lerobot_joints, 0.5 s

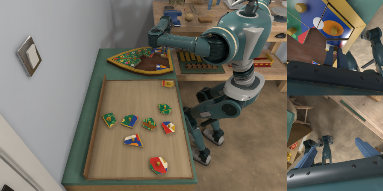R joints -12 122 31 114 -55 90 -144, 356 -323 290, 0 0 -100, 0 -100 0, 110. L joints 84 18 -93 84 -89 99 26, 446 82 56, -20 18 -96, -65 -76 -1, 11. Torso joints 304. Base. Camera -256 1040 801, 49 -51 -71, -73 -69 0
{"right_j1.pos": -12.5, "right_j2.pos": 121.9, "right_j3.pos": 30.7, "right_j4.pos": 113.9, "right_j5.pos": -55.4, "right_j6.pos": 90.5, "right_j7.pos": -143.8, "right_grip.pos": 100, "left_j1.pos": 83.8, "left_j2.pos": 18.5, "left_j3.pos": -92.7, "left_j4.pos": 83.9, "left_j5.pos": -88.9, "left_j6.pos": 99.2, "left_j7.pos": 25.6, "left_grip.pos": 10, "t1.pos": 304.2, "forward.pos": 0.0, "left.pos": 0.0, "turn_left.pos": 0.0}

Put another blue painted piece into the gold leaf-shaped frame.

{"right_j1.pos": -12.5, "right_j2.pos": 121.9, "right_j3.pos": 30.7, "right_j4.pos": 113.8, "right_j5.pos": -55.4, "right_j6.pos": 90.4, "right_j7.pos": -143.8, "right_grip.pos": 100, "left_j1.pos": 83.1, "left_j2.pos": 17.8, "left_j3.pos": -93.1, "left_j4.pos": 83.2, "left_j5.pos": -89.5, "left_j6.pos": 98.6, "left_j7.pos": 25.5, "left_grip.pos": 0, "t1.pos": 304.2, "forward.pos": -0.1, "left.pos": 0.0, "turn_left.pos": 0.0}
